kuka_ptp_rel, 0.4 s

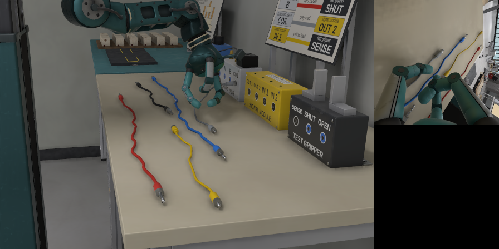R joints -20 -7 100 -24 -76 160, 348 -35 879, -13 -65 -75, -81 -36 46, 22, tips 0 -17 145, -19 -11 99, -17 10 153. Torso joints 811. Base. Camera 65 -1067 1145, 21 93 -29, 98 -22 1

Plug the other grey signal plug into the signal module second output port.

PTP_REL {A1 1.32, A2 -0.19, A3 -2.57, A4 0.39, A5 3.38, A6 -0.53}
GRIP(22.6)
